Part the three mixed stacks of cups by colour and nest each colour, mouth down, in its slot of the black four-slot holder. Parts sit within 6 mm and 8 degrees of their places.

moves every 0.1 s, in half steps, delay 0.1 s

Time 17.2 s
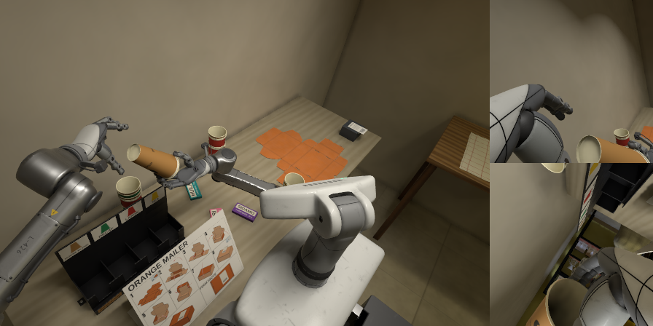C543 R458669422442429461446570453074t511505634i525596635m507596635r489594631e581714429 L435634399536578551520547414104t509510633i526388635m506387635r489457572e405642271

R501498497
hold
L503504503500502500500t501495501i500504501m500504500
L507512510500506500500t501491501i500508501m500507500
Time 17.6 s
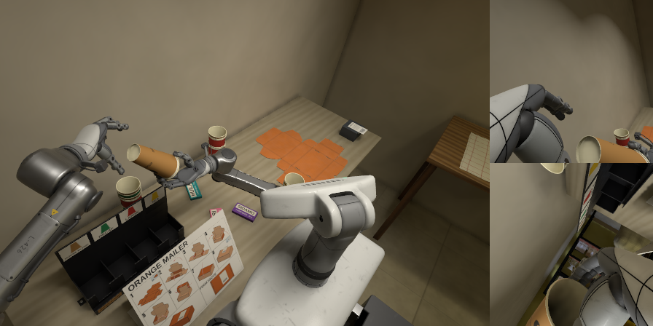C543 R458669422442429461446570453075t511505634i525596635m507596635r489594631e581714429 L435634399536578551520547414104t509510633i526388635m506388635r489457572e405642271

L513522518498512501500t502489500i500510500m500509500
L519532527498514501500t502490500i500510499m500510500
L524536529500512500500t502491500i500509500m500510500
L526536523t502491500i500509500m500511500
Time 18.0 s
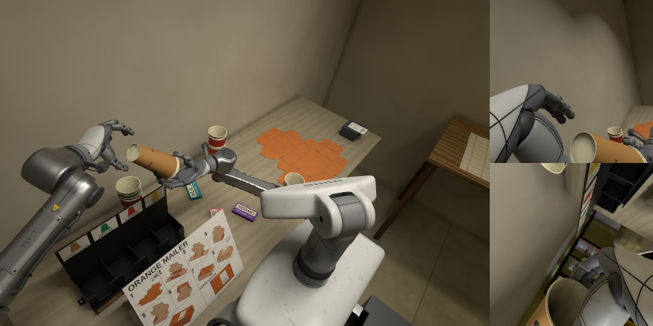C543 R458669422442429461446570453075t511505634i525596635m507596635r489594631e581714429 L438640403540579548513547412079t511496634i526402635m506400635r489457572e405646277

L525530517500502500500t502490500i500510500m500511500
L522522510t502489500i500510500m500511500
L513512505t502490500i500510500m500510500
L507504501t500497500i500505500m500505500
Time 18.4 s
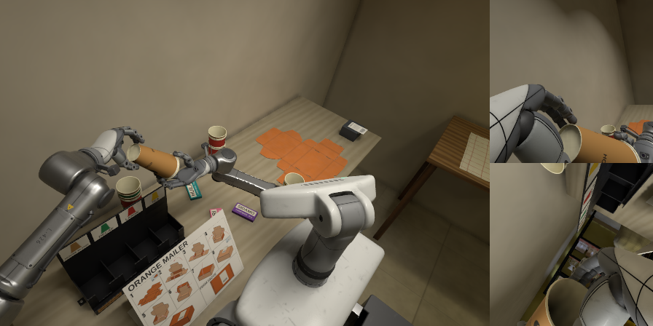C543 R458669422442429461446570453075t511505634i525596635m507596635r489594631e581714429 L442646407540579547511547412054t513484634i526414636m506413635r489457572e406650280

Lt500502500i500501500m500501500
Lt500496499i500501499m500502499r500500499
Lt500492499i500503499m500503499r500500497
Lt500493499r500500497
